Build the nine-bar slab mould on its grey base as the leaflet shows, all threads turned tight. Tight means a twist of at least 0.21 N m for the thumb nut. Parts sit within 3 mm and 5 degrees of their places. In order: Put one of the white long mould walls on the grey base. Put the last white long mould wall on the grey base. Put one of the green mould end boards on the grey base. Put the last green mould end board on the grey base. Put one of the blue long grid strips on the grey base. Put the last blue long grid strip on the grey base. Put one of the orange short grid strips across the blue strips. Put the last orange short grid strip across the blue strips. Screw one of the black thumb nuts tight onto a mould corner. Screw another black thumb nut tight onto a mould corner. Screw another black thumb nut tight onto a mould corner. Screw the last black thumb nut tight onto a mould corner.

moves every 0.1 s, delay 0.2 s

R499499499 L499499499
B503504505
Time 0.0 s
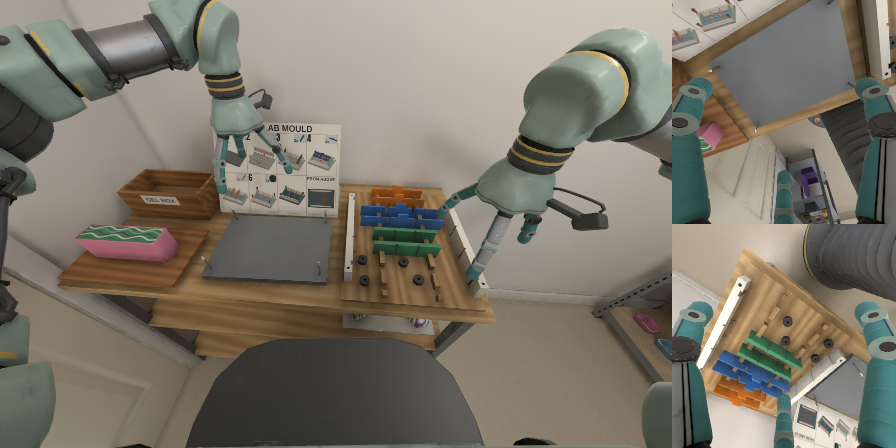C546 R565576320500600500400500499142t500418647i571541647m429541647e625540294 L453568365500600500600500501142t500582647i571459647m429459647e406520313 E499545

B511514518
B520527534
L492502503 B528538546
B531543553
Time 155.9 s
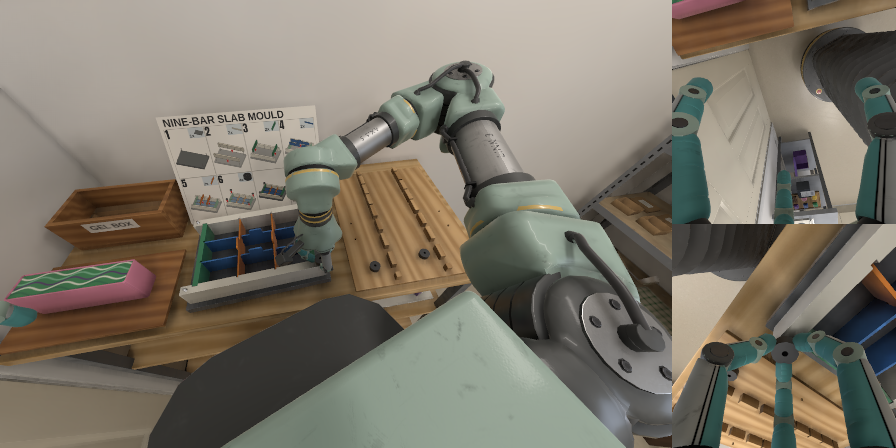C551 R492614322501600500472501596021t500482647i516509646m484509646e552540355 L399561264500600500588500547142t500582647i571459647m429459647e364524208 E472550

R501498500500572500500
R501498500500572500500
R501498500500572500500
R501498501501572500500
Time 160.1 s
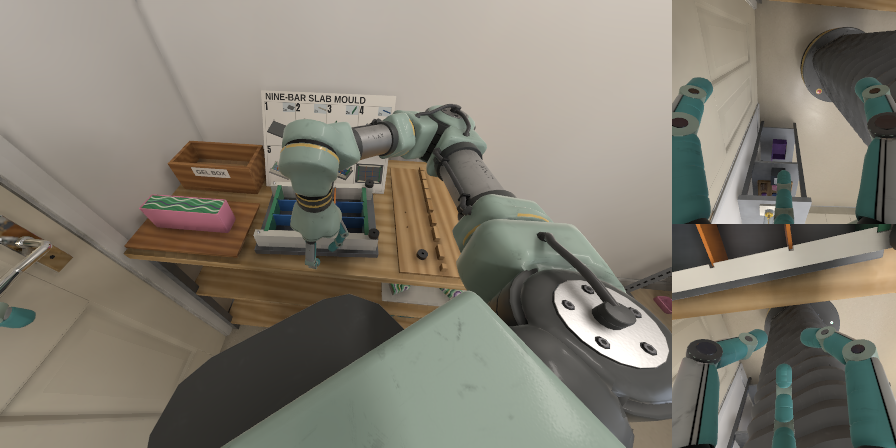C551 R492604322500600500573500432040t500472647i525513647m476514646e557557356 L400561264500600500588500547142t500582647i571459647m429459647e364523213 E472550

R502499500 B478517554
B483513542
B488509528
B495504514
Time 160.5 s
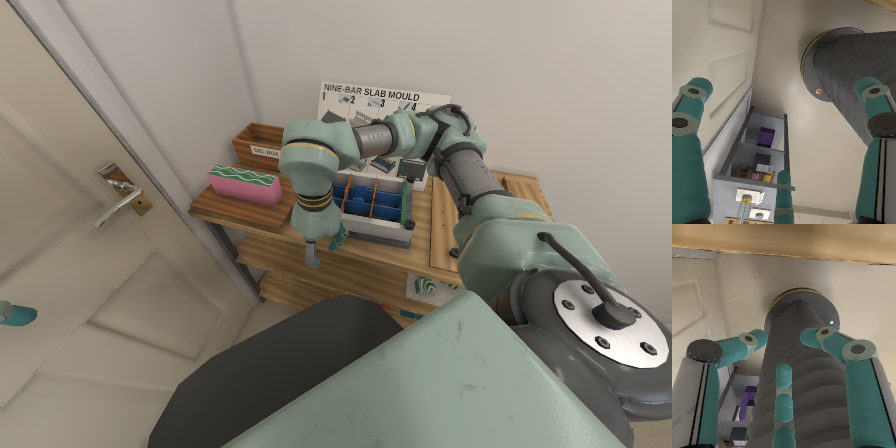C551 R492604323500600500573500432040t500472647i525513647m476514646e555557357 L400561264500600500588500547142t500582647i571459647m429459647e364523212 E472550

hold
hold
hold
hold
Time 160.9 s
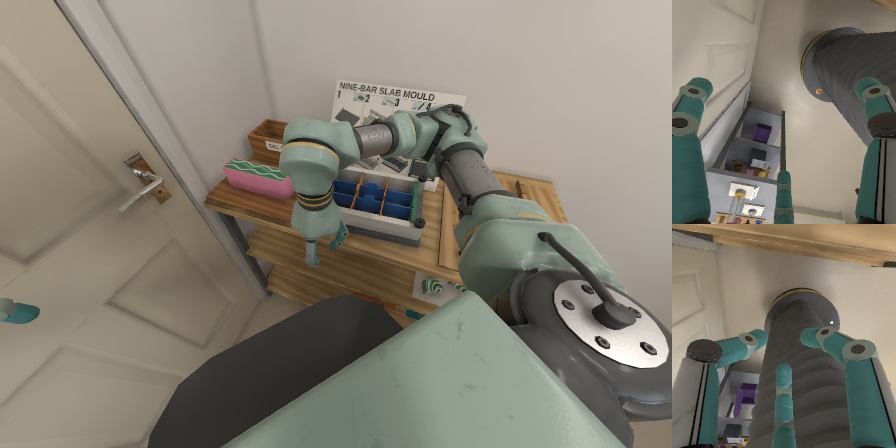C551 R492604323500600500573500432040t500472647i525513647m476514646e553557356 L400561265500600500588500547142t500582647i571459647m429459647e364523209 E472550

hold
hold
hold
hold
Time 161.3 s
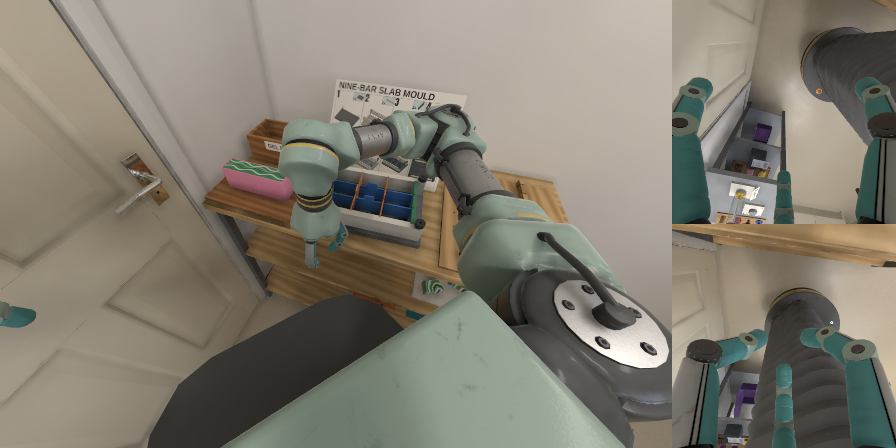C551 R492604322500600500573500432040t500472647i525513647m476514646e552557356 L399561264500600500588500547142t500582647i571459647m429459647e364523208 E472550

E499499
E485495
E458486
E425476
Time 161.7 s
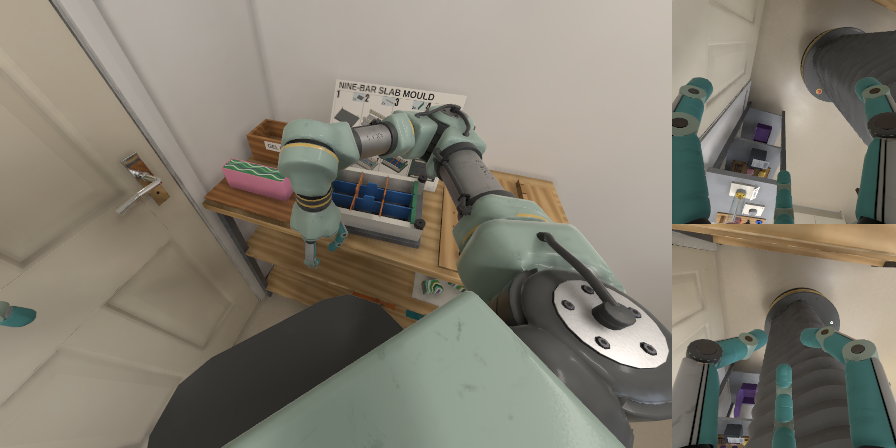C551 R491604322500600500573500432040t500472647i525513647m476514646e552557355 L399561264500600500588500547142t500582647i571459647m429459647e364523207 E472550

E402469
E399468
E419474
hold
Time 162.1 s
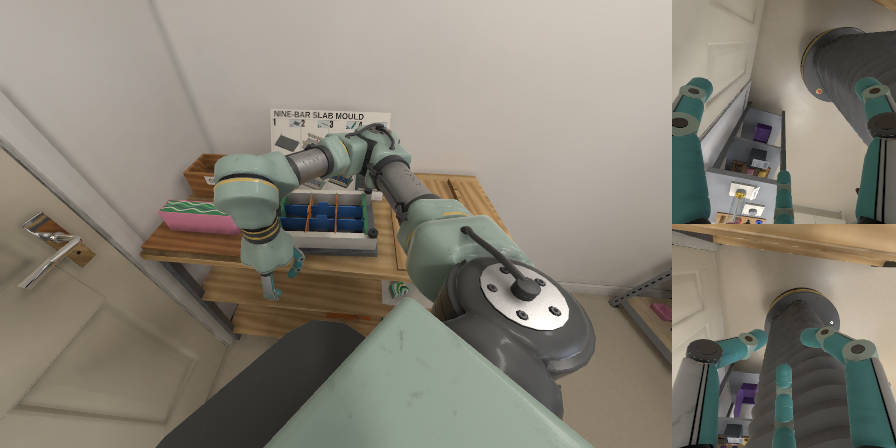C545 R466606314500600500590500457040t500472647i525513647m476514646e513558365 L395562231500600500570500572142t500582647i571459647m429459647e379525167 E454545

hold
hold
hold
hold
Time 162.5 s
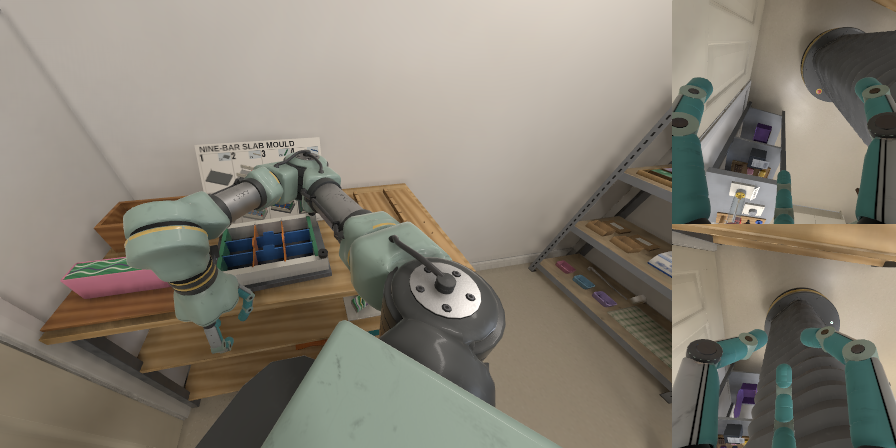C541 R449607304500600500597500478040t500472647i525513647m476514646e484559363 L399564207500600500553500585142t500582647i571459647m429459647e396526141 E442540

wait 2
R507499510500499500500t500494500i505504500m495503501
R513499523
R521499539500498500500t500495500m495503500
R528499550500497500500
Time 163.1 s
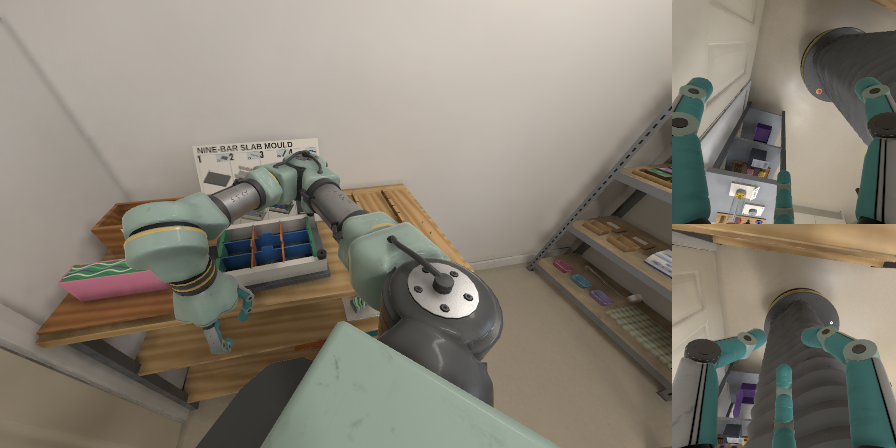C541 R449607305500600500598500479045t500469647i527515647m474515647e485559364 L399564207500600500552500585142t500582647i571459647m429459647e397526140 E441540

R534499556500495500500
R538499557500494500500
R542499555500493500500
R545500552500492500500
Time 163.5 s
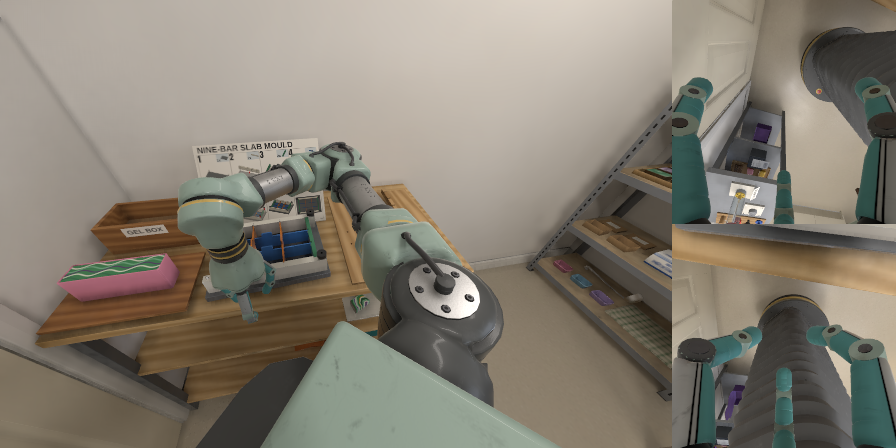C541 R458607321500600499598500482052t500466647i530517647m470517646e503557370 L399563207500600500552500585142t500582647i571459647m429459647e397526140 E441540

R549500548501490500500 L501499499
R552500545501489500500
R555500540501488500500
R558501537500487500500
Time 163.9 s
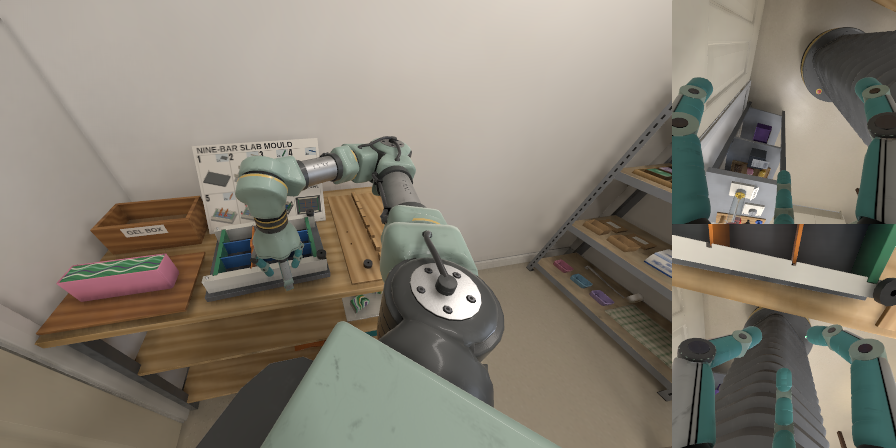C541 R472607338500600499600500492052t500466647i530517647m470517646e530555373 L399563207500600500552500585142t500582647i571459647m429459647e397526140 E441540

R561501532500485500500
R562501529500484500500
R564501526501484500500
R564502525501484500500
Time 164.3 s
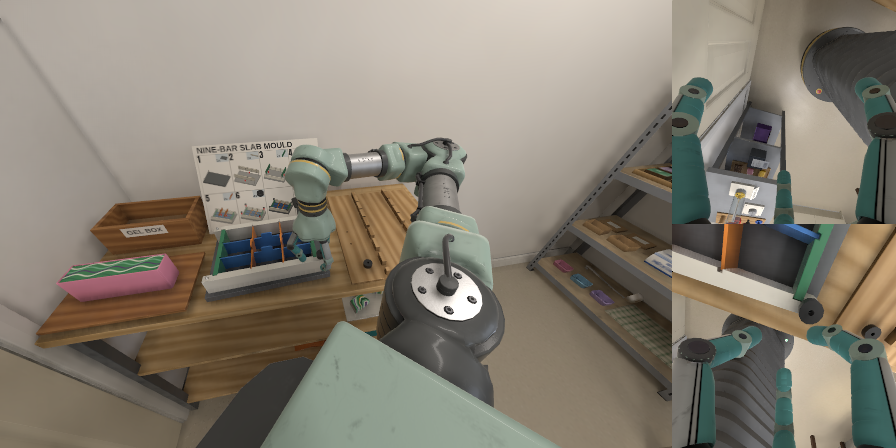C541 R488608349500600499600500505052t500466647i530517647m470517646e556554368 L399563207500600500552500585142t500582647i571459647m429459647e396526140 E441540

R564504525501484500500
R562509524500484499500e553497459
R553521520500486499500e543499464
R542534515500489499500
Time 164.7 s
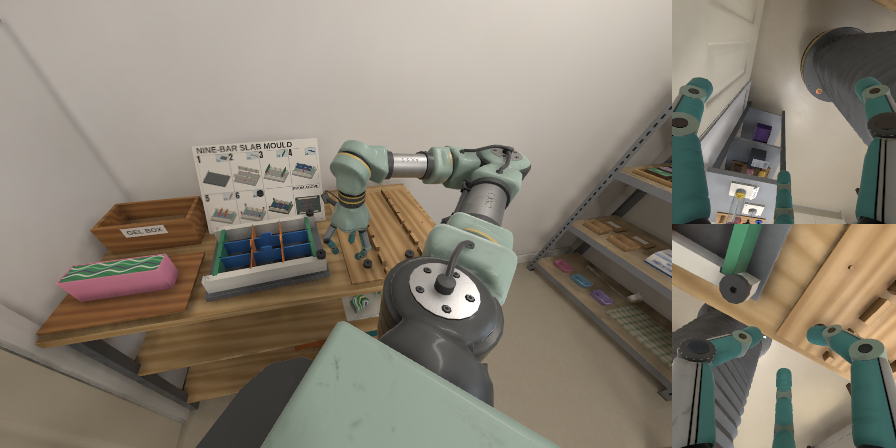C541 R509609358499600500597501522052t500466647i530517647m470517646e579553355 L399563207500600500552500585142t500582647i571459647m429459647e396526140 E441540

R526538509501493500500
R514534504
R505521501
hold
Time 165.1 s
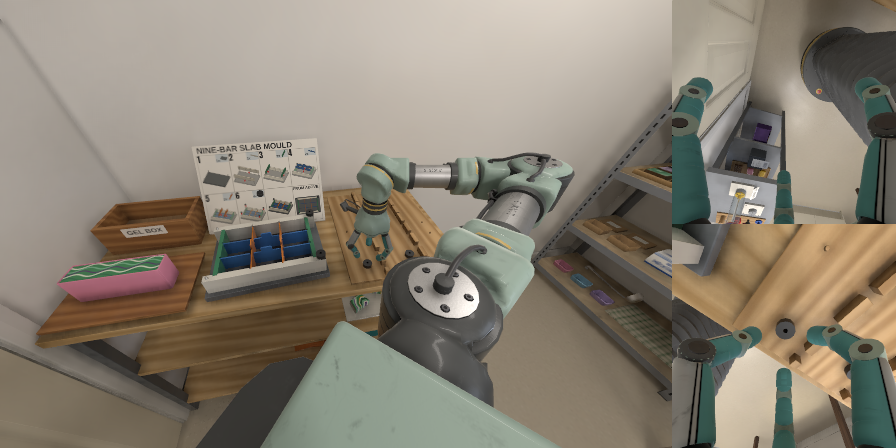C541 R524620364500600499593500536052t500466647i530517647m470517646e591553345 L398564207500600500552500585142t500582647i571459647m429459647e396526140 E441540

hold
R500500499500500500500
hold
hold
R500504498t500505500i495497499m504498500
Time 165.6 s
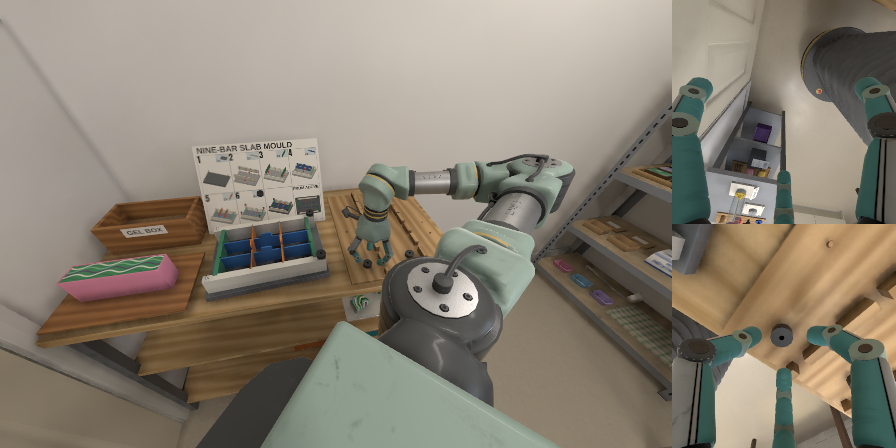C541 R525624364500600500593500537052t500466647i530517647m470517646e591553344 L398564207500600500552500585142t500582647i571459647m429459647e396526140 E441540

R499510498
R499515498m504498500
R500517499t500505498i494496498m506497498
R501515499t500500499i499500500m501499500
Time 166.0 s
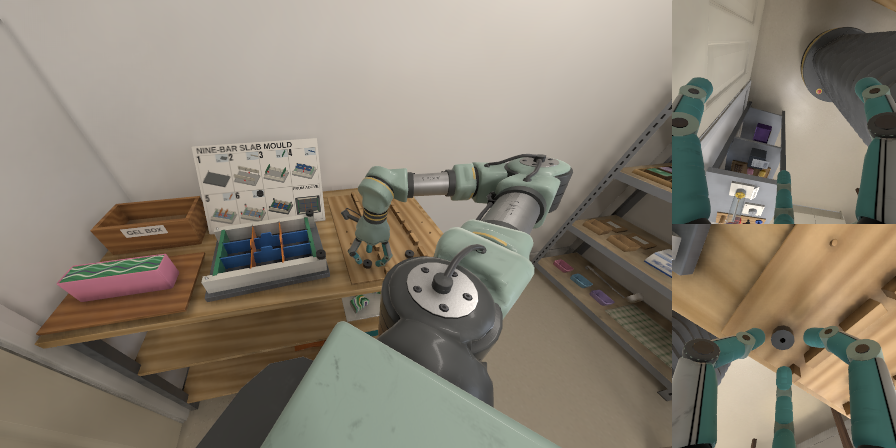C541 R525626364500600500593500536044t500471647i526515646m473516646e591554345 L398564207500600500552500585142t500582647i571459647m429459647e396526140 E441540

R501511499t500499500
R500506499i502501501
hold
R500500499
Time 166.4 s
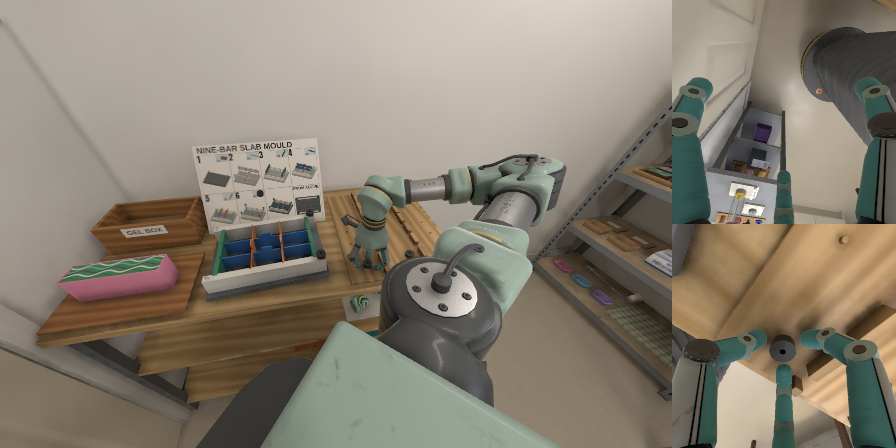C541 R525631364500600500593500536041t500471646i524514646m475514646e590554346 L398564207500600500552500585142t500582647i571459647m429459647e396526140 E441540

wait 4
R500499498
hold
hold
R500498498
hold
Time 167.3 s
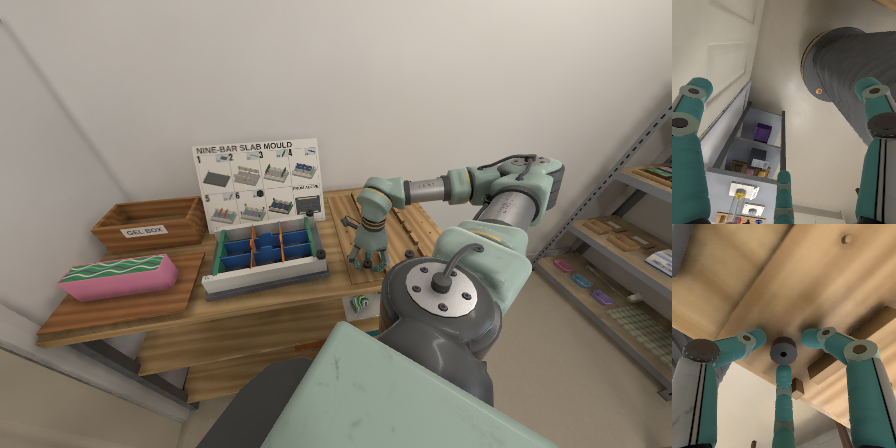C541 R524632364500600500593500536042t500471646i525514646m475514646e590554346 L398564207500600500552500585142t500582647i571459647m429459647e396526140 E441540

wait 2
R501499499t500508500i493496500m507496500
R501500499t500511500i490494500m510494500
Rt500511500i490494500m510494500
R500501500t500502499i497498499m503498499
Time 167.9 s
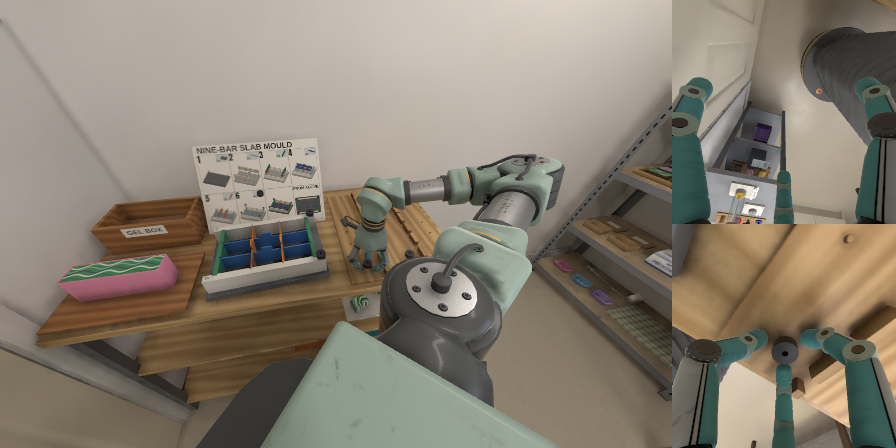C541 R524632364500600500593500537035t500475646i522513647m478513647e590554346 L398564207500600500552500585142t500582647i571459647m429459647e396526140 E441540

R500500500t500505497i492496496m507496496
R500499499t500510495i487492492m513493492
R501498499t500512495i485492492m516492492
R501497499m515492492e500504501
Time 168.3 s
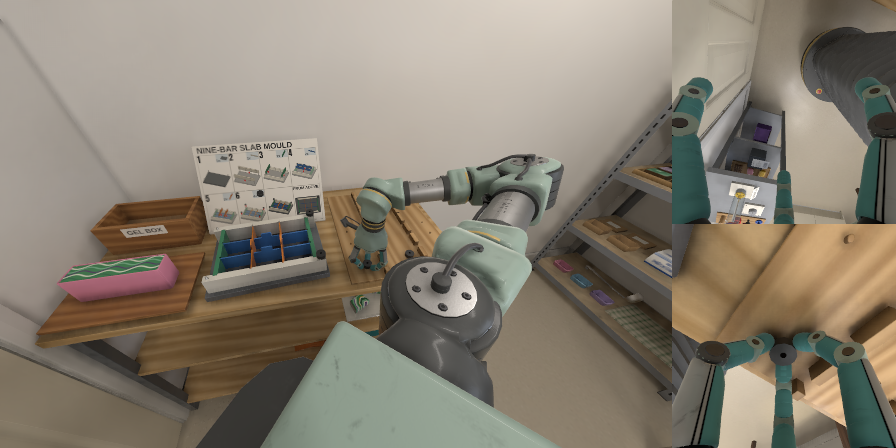C541 R524632364500600500593500536023t500480646i516509646m483509646e590554346 L398564207500600500552500585142t500582647i571459647m429459647e396526140 E441540

R501497499
R500495499
R500484499
R500471499
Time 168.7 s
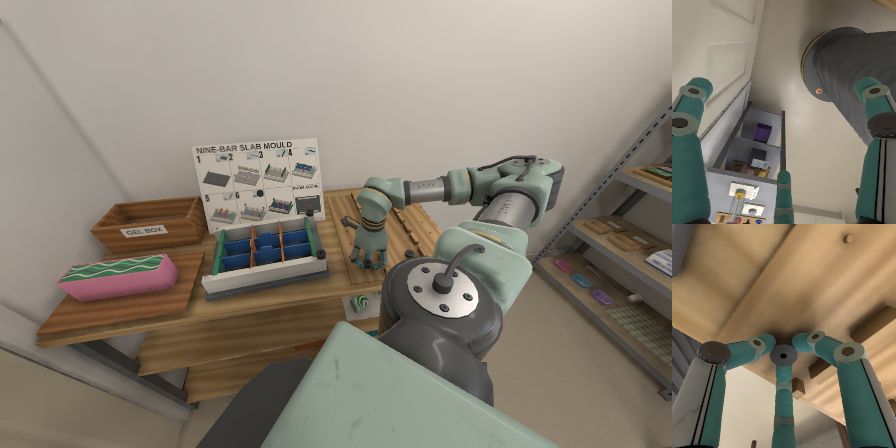C541 R524632364500600500593500536021t500482645i516509646m483510646e590554346 L398563207500600500552500585142t500582647i571459647m429459647e396526140 E441540

R496454498500497500500
R489443497500493500500
R473443494500484500500
R456453490500475500500
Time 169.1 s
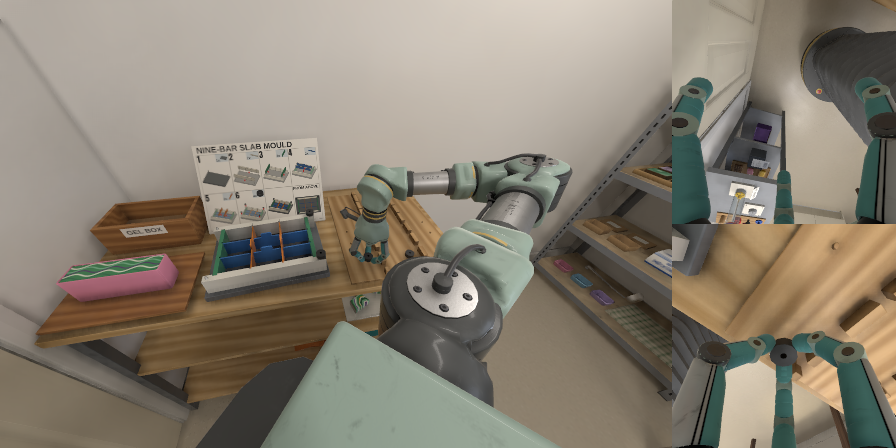C541 R524624364500600500593500537021t500482645i516509646m483510646e591553345 L398563207500600500552500585142t500582647i571459647m429459647e396526140 E441540

R441468488500467500500
R433482486500463499500
R430491485500460499500
R429495484500458500500
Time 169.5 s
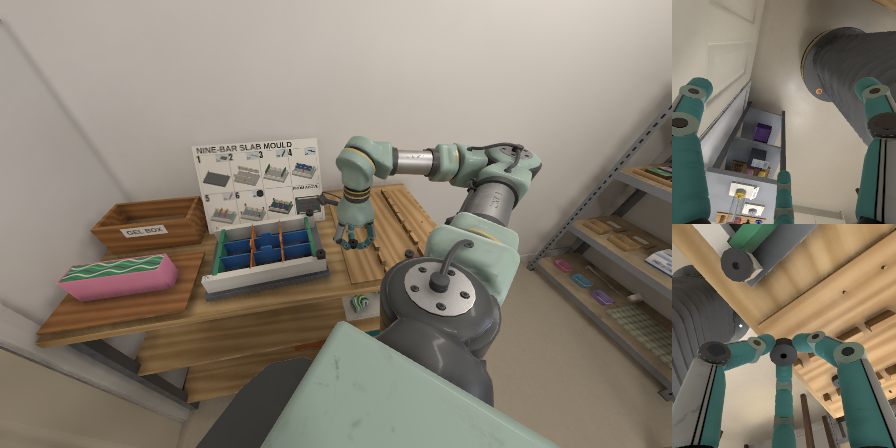C541 R512608362500600500582500558021t500482645i516509646m483510646e582552353 L398563207500600500552500585142t500582647i571459647m429459647e396526141 E441540

R429497483500458501500e422507534 Le500500499
R429498483500458501500
R430498484500458500500
R431499484500457500500
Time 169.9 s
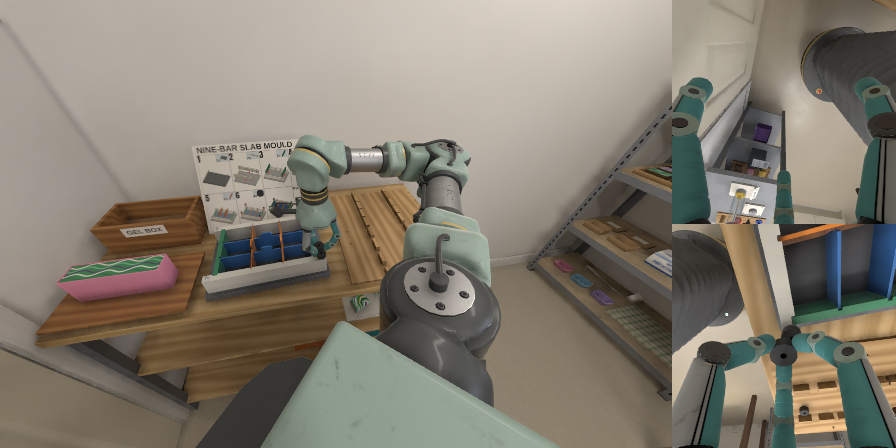C541 R486606356500600500542500591021t500482645i516509646m483510646e558555367 L399563207500600500552500585142t500582647i571459647m429459647e396526140 E441540

R431500484500457501500
R432501483500458501500
R432500483500458501500
R433501483500458501500
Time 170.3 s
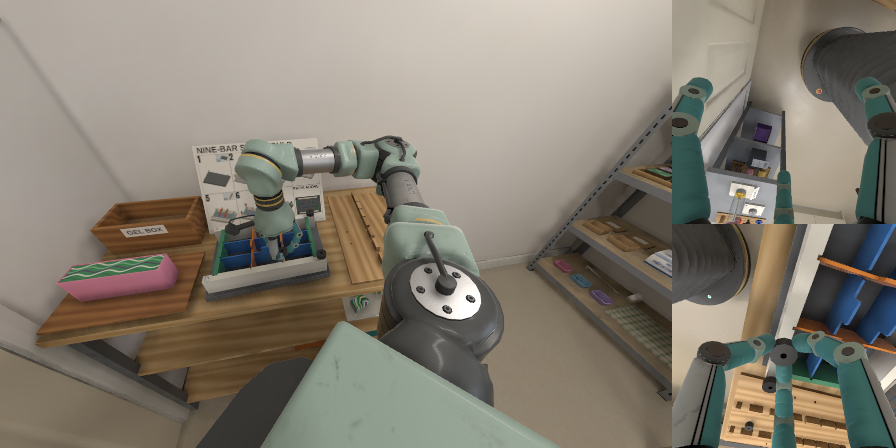C541 R463607352501600500495500600021t500482645i516509646m483510646e533555373 L399563207500600500552500585142t500582647i571459647m429459647e397526140 E441540

R432501483500457501500
R432502483501457501500i485494493m514491493
R433503484501458500500
R437505485501460501500
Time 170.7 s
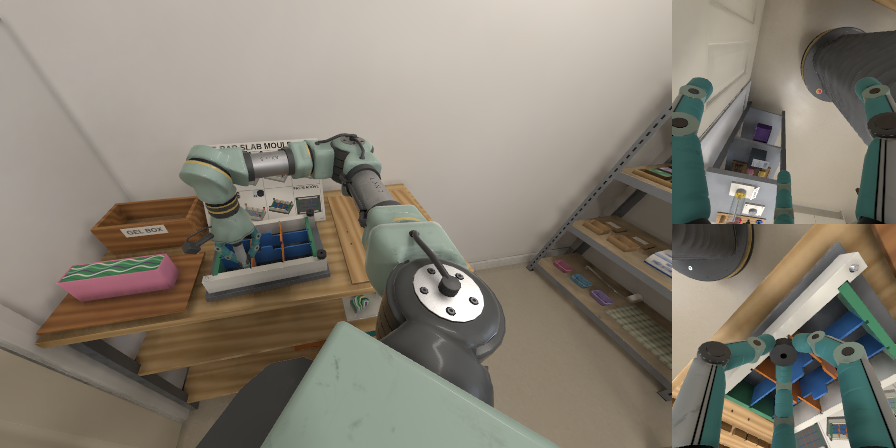C541 R441607346501600499449501586021t500482645i516509646m483510646e509554372 L399563207500600500552500585142t500582647i571459647m429459647e397526140 E441540

R450511488500468501500
R466515491500478501500i487492493m516491491
R483513495500488501500
hold
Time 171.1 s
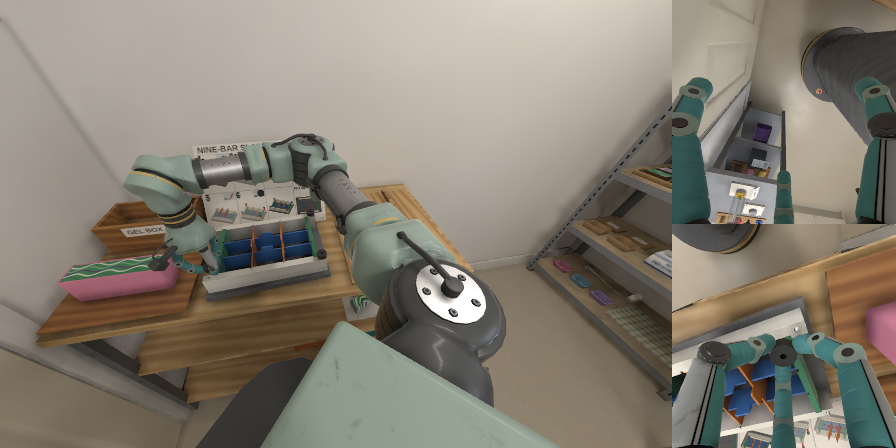C541 R421610342500600500418500557021t500482645i515510645m482509646e489551366 L399564207500600500552500585142t500582647i571459647m429459647e397526140 E441540

hold
R501500500
hold
hold
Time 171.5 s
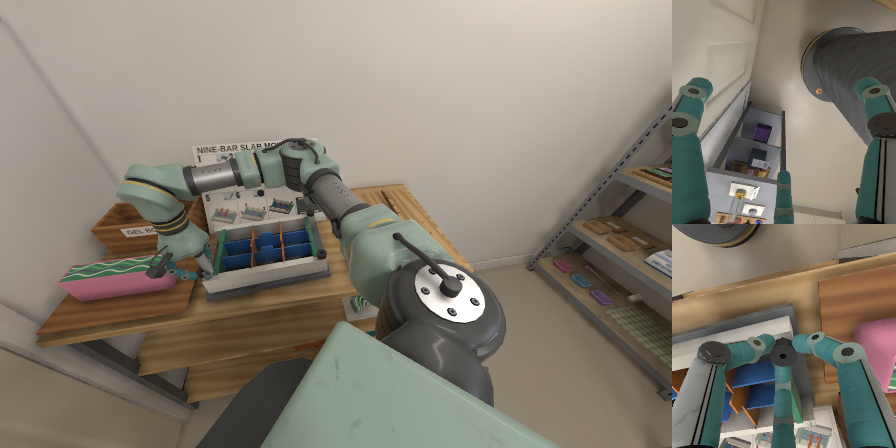C541 R418613341500600500414500551021t500481645i515509645m483509646e485553364 L399563207500600500552500585142t500582647i571459647m429459647e397526140 E441540

hold
hold
R502498501
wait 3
R501500500i487493493m516492492
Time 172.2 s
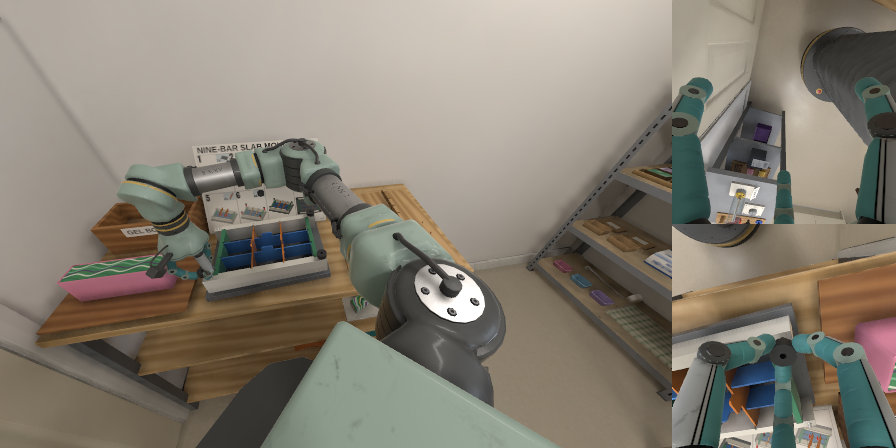C541 R418613341500600500414500551021t500481645i515509645m483509646e485553364 L399564207500600500552500585142t500582647i571459647m429459647e397526140 E441540

R501502499
R501505499
R501506499
R501506500
R502505500500501500500
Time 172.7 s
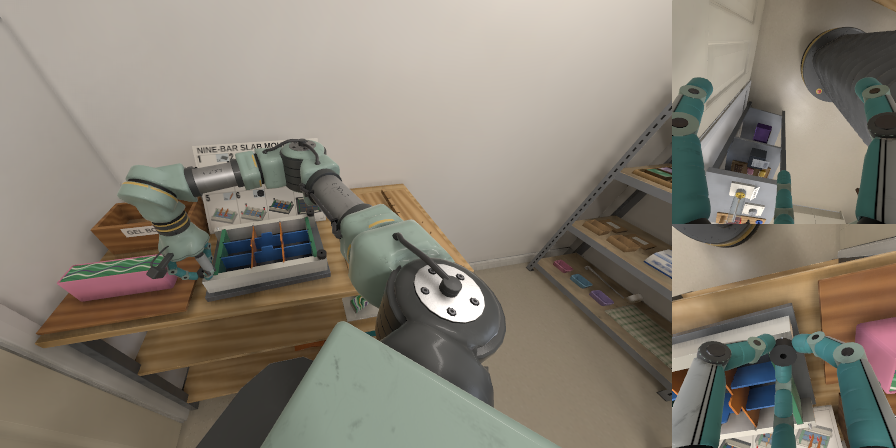C541 R418614341500600500414500551021t500482645i515509645m483509646e485553364 L399564207500600500552500585142t500582647i571459647m429459647e397526140 E441540

R502503500500506500500
R501501500500514500500
R501500500500531500500
R501500501500548500500e499513499
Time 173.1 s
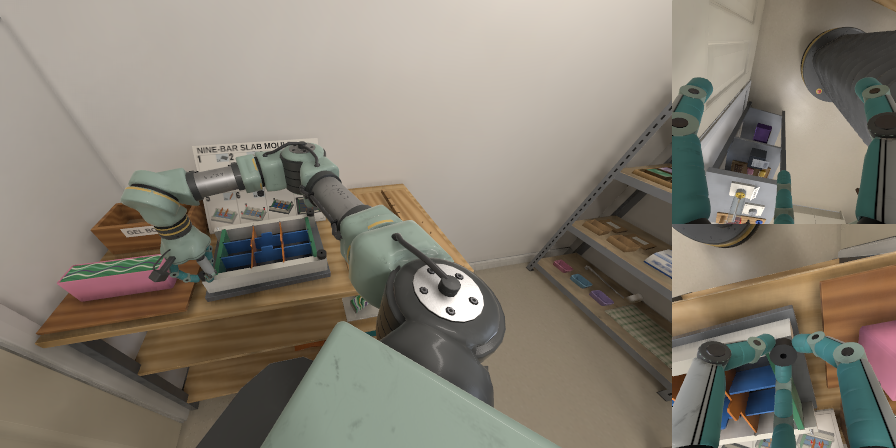C541 R418616341500600500415500552021t500481645i515509645m483509646e485555364 L399564207500600500552500585142t500582647i571459647m429459647e397526140 E441540

R501500501500561500500
R501500501500567500500
R501500501500568500500
R501500501500565501500
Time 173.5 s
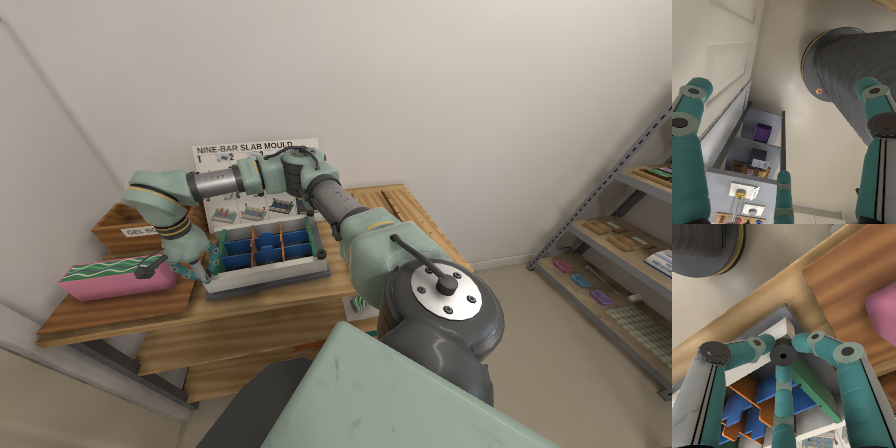C541 R418616341500600500446500584021t500481645i516508645m483509646e485557364 L399564207500600500552500585142t500582647i571459647m429459647e397526140 E441540

R501500501500547501500e498514498
R501500500500527501500
hold
hold
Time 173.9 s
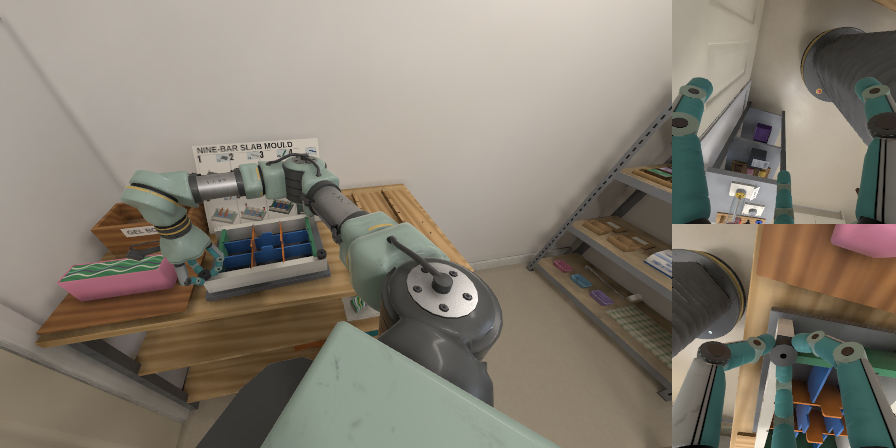C541 R418616342500600500508500600021t500482645i516508645m483509646e485562364 L399563207500600500552500585142t500582647i571459647m429459647e397526140 E441540

R501499500500500500500
hold
Rt500505498i493497497m508495497
Rt500501500i499500500m501500500
R501499501t500498500i501501500m499501500
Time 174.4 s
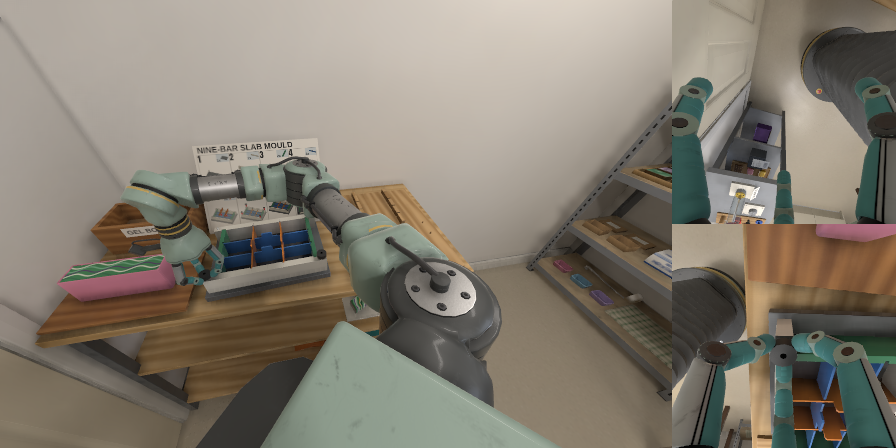C541 R418616342500600500524500597021t500482645i516509645m483509646e485563363 L399564207500600500552500585142t500582647i571459647m429459647e397526140 E441540

Rt500497500i502501500m498501500
R502500502t500496500i503502500m497502500
R502499503t500493500i507504500m494504500
R503498504t500493500i507504500m494504500
R503497504
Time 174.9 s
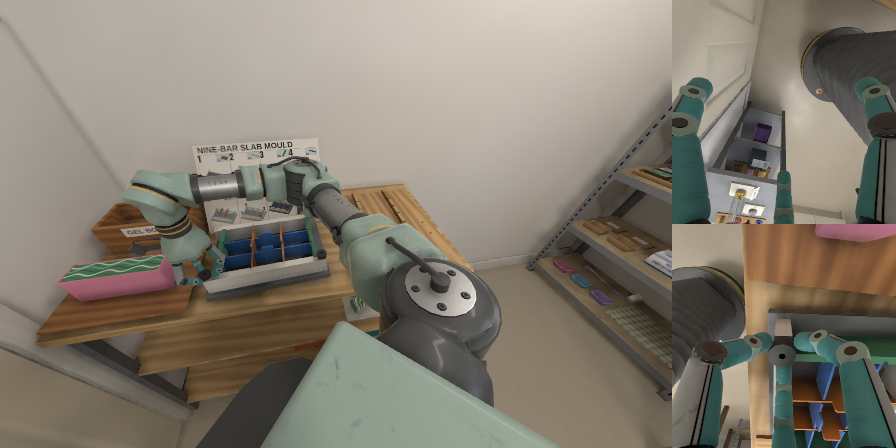C541 R418616342500600500523500597029t500477646i519510646m480511646e485563363 L399564207500600500552500585142t500582647i571459647m429459647e397526140 E441540

R499498507t500498501i503502501
R491498513t500499501
R488498520
R492498527
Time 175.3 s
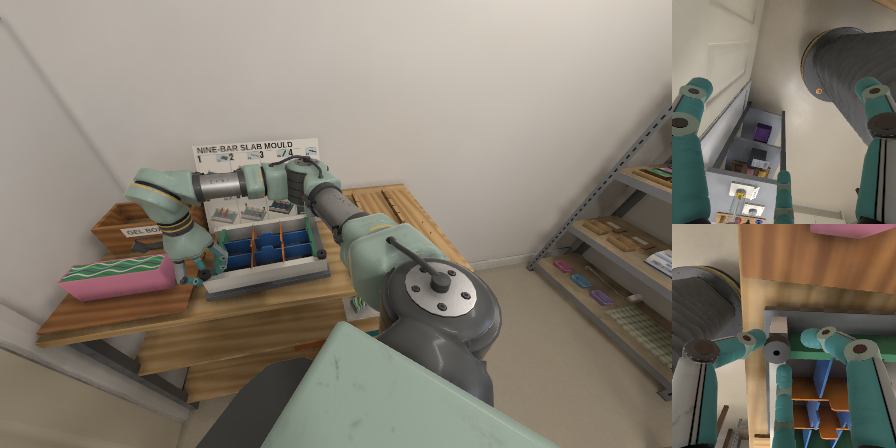C541 R418616343500600500523500597041t500471646i525514646m475515646e486562364 L399564207500600500552500585142t500582647i571459647m429459647e397526140 E441540

R505499529t500502499
R520499524t500502499
R529499512t500502499
R532499495
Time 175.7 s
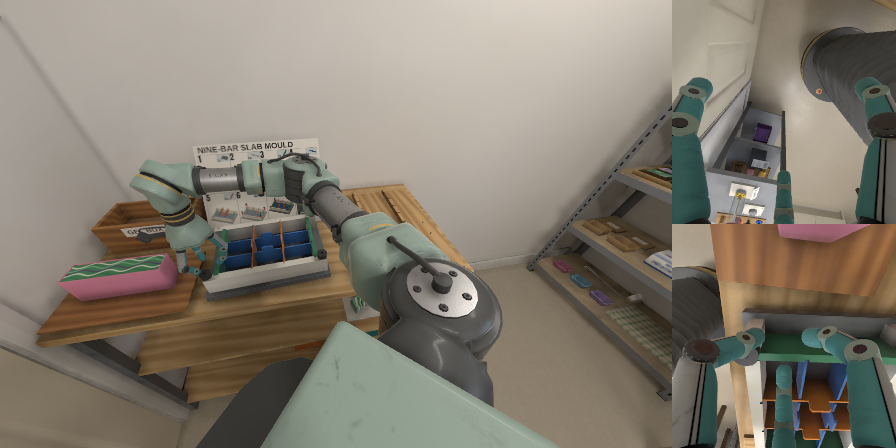C541 R416616352500600500523500597043t500470647i526514647m475515646e485561364 L399564207500600500552500585142t500582647i571459647m429459647e397526140 E441540

R525499480
R512500470
R495499470t500497501
R481499477t500497501
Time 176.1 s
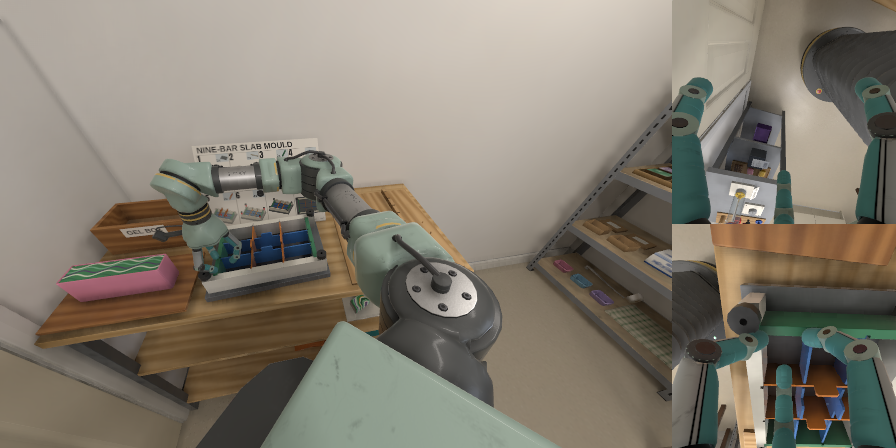C541 R424615351500600500523500597041t500474645i526514647m475515646e493561367 L399563206500600500552500585142t500582647i571459647m429459647e397526140 E441540

R474499490t500496501
R471498504e474500488
R477499516e481500491
R488499526e492501496
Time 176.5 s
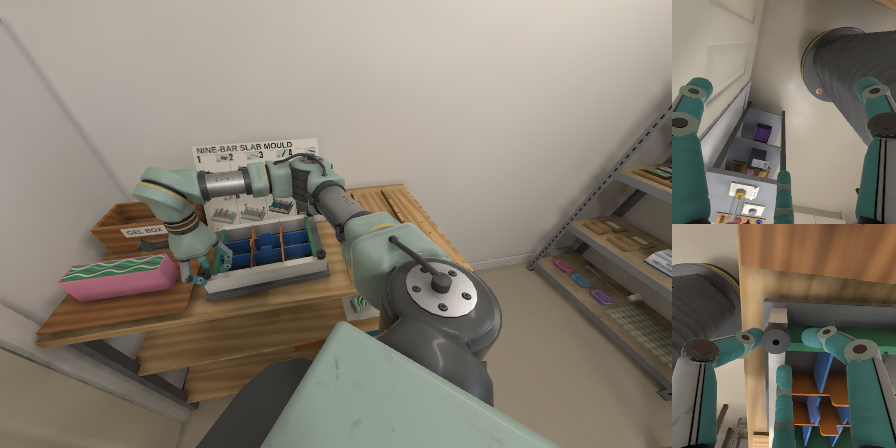C541 R419616345500600500523500597044t500468647i526514647m475515646e487562365 L399564207500600500552500585142t500582647i571459647m429459647e397526140 E441540

R505499528t500502500e505499503
R520499524t500502500
R530499511
R533499495
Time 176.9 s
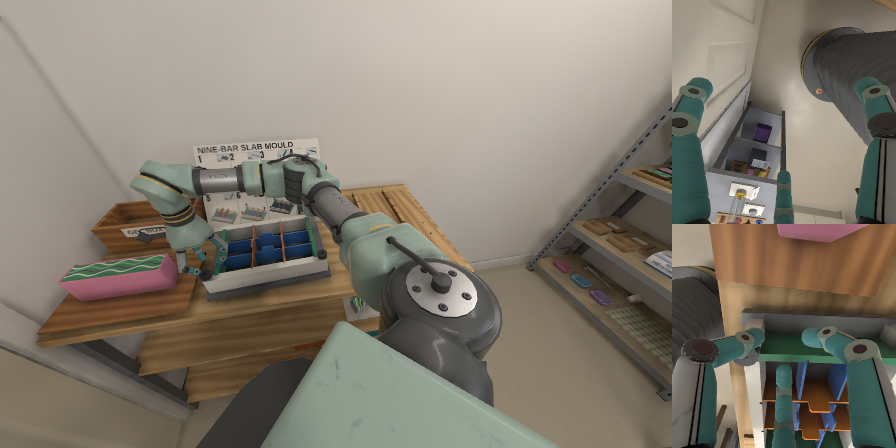C541 R416616352500600500523500597044t500469647i526514647m475515646e485562363 L399564207500600500552500585142t500582647i571459647m429459647e397526140 E441540

R526499480
R512499470
R496499470
R481500477t500497501
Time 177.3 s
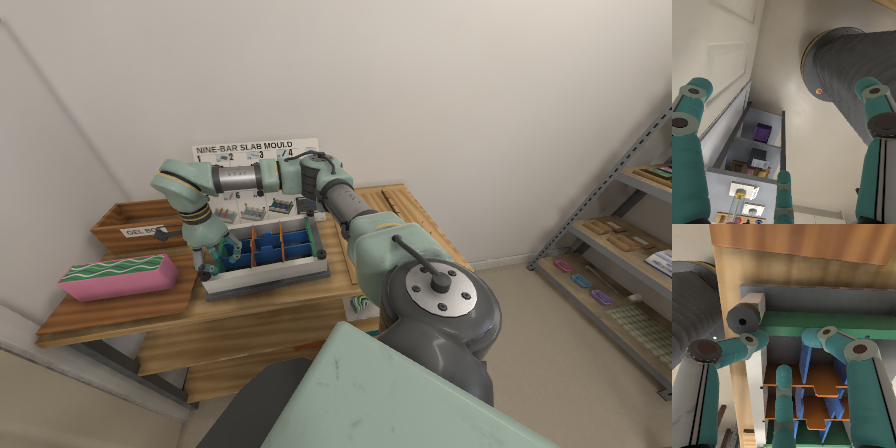C541 R424616351500600500523500597041t500473646i526514647m475515646e493562367 L399563206500600500552500585142t500582647i571459647m429459647e397526139 E441540

R474500489
R470499503t500496501
R477499516
R488499526t500502499
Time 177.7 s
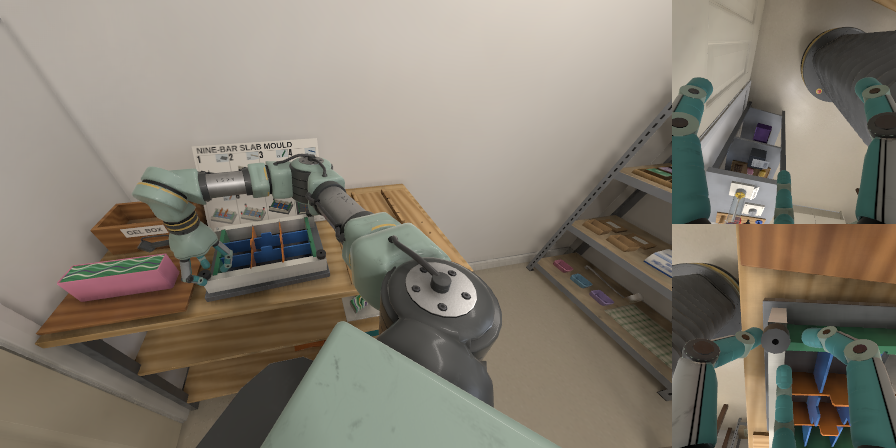C541 R419616345500600500523500597045t500468648i526514647m475515646e487562365 L399563207500600500552500585142t500582647i571459647m429459647e396526140 E441540

R505499527t500502499
R520498523t500503499
R529498511e525503511
R533499495e524505510
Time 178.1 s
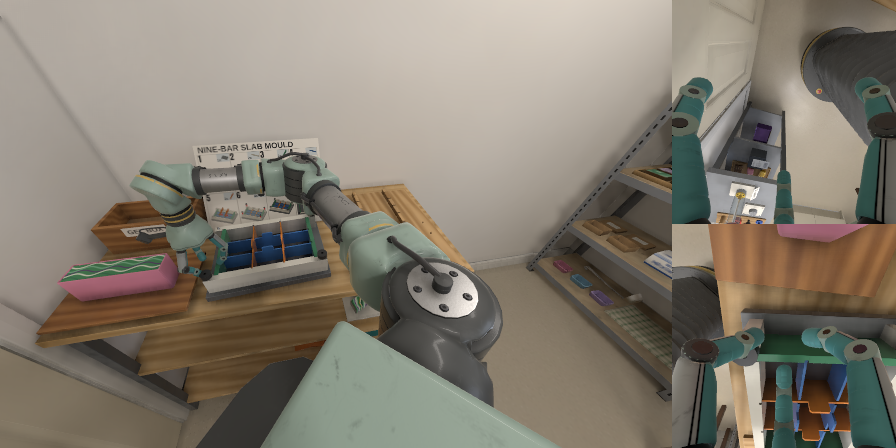C541 R416616352500600500523500597044t500468647i526514647m475515646e485561364 L399564207500600500552500585142t500582647i571459647m429459647e397526140 E441540

R526500480e513507505
R512500470e499507499
R496500470t500496502
R482499477
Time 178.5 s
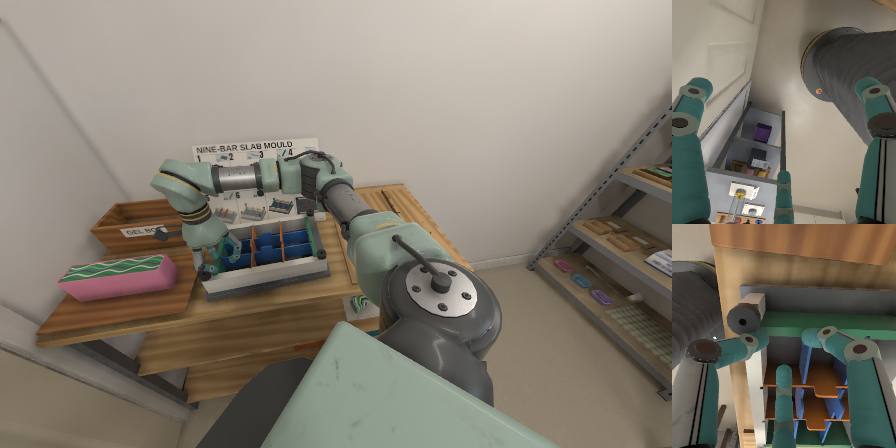C541 R424616351500600500523500597041t500473646i526514647m475515646e493561367 L399563206500600500552500585142t500582647i571459647m429459647e397526140 E441540

R474499489t500495502
R471499502
R476499516t500499500
R488499526t500501499
